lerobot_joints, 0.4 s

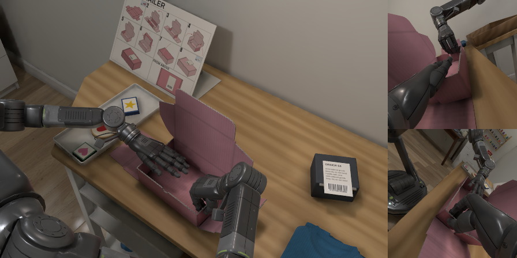R joints 48 50 -55 88 100 -77 -75, 420 -225 57, 0 1 -100, -19 98 1, 0, tips 15 39 123, 21 52 126, 4 50 124, -13 47 121, -27 49 109. L joints 40 27 -61 79 106 -43 -60, 434 -24 6, -9 -47 -88, -26 86 -43, 29, tips 56 -104 74, 26 -141 100, 4 -154 102, -18 -144 98, -40 -121 88. Torso joints 332. Base. Camera -38 -626 1047, 49 46 -74, 68 -73 -1
{"right_j1.pos": 47.7, "right_j2.pos": 49.8, "right_j3.pos": -55.2, "right_j4.pos": 88.4, "right_j5.pos": 99.7, "right_j6.pos": -77.1, "right_j7.pos": -75.1, "right_grip.pos": 0, "right_thumb_x.pos": 15.2, "right_thumb_y.pos": 38.9, "right_thumb_z.pos": 123.5, "right_index_x.pos": 21.4, "right_index_y.pos": 51.5, "right_index_z.pos": 125.9, "right_middle_x.pos": 3.8, "right_middle_y.pos": 49.8, "right_middle_z.pos": 124.1, "right_ring_x.pos": -12.8, "right_ring_y.pos": 46.8, "right_ring_z.pos": 121.2, "right_little_x.pos": -27.2, "right_little_y.pos": 48.6, "right_little_z.pos": 109.4, "left_j1.pos": 40.0, "left_j2.pos": 26.6, "left_j3.pos": -61.3, "left_j4.pos": 78.6, "left_j5.pos": 106.3, "left_j6.pos": -42.9, "left_j7.pos": -59.6, "left_grip.pos": 30, "left_thumb_x.pos": 55.8, "left_thumb_y.pos": -103.7, "left_thumb_z.pos": 74.4, "left_index_x.pos": 26.2, "left_index_y.pos": -140.7, "left_index_z.pos": 100.5, "left_middle_x.pos": 4.3, "left_middle_y.pos": -153.9, "left_middle_z.pos": 101.6, "left_ring_x.pos": -17.9, "left_ring_y.pos": -144.4, "left_ring_z.pos": 97.8, "left_little_x.pos": -39.9, "left_little_y.pos": -121.2, "left_little_z.pos": 87.5, "t1.pos": 332.3, "forward.pos": 0.0, "left.pos": 0.0, "turn_left.pos": 0.0}

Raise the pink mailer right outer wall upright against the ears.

{"right_j1.pos": 47.3, "right_j2.pos": 49.8, "right_j3.pos": -55.3, "right_j4.pos": 88.1, "right_j5.pos": 99.4, "right_j6.pos": -76.8, "right_j7.pos": -75.6, "right_grip.pos": 0, "right_thumb_x.pos": 14.4, "right_thumb_y.pos": 67.9, "right_thumb_z.pos": 109.0, "right_index_x.pos": 18.4, "right_index_y.pos": 28.5, "right_index_z.pos": 113.9, "right_middle_x.pos": 4.8, "right_middle_y.pos": 42.8, "right_middle_z.pos": 120.1, "right_ring_x.pos": -11.6, "right_ring_y.pos": 43.1, "right_ring_z.pos": 119.5, "right_little_x.pos": -27.1, "right_little_y.pos": 48.6, "right_little_z.pos": 109.4, "left_j1.pos": 38.8, "left_j2.pos": 26.3, "left_j3.pos": -61.7, "left_j4.pos": 77.5, "left_j5.pos": 107.1, "left_j6.pos": -40.4, "left_j7.pos": -65.0, "left_grip.pos": 29, "left_thumb_x.pos": 55.6, "left_thumb_y.pos": -104.0, "left_thumb_z.pos": 74.4, "left_index_x.pos": 26.4, "left_index_y.pos": -143.4, "left_index_z.pos": 96.8, "left_middle_x.pos": 4.3, "left_middle_y.pos": -153.7, "left_middle_z.pos": 101.4, "left_ring_x.pos": -18.0, "left_ring_y.pos": -144.5, "left_ring_z.pos": 97.8, "left_little_x.pos": -40.5, "left_little_y.pos": -122.7, "left_little_z.pos": 84.3, "t1.pos": 333.1, "forward.pos": 0.2, "left.pos": -0.1, "turn_left.pos": 0.0}
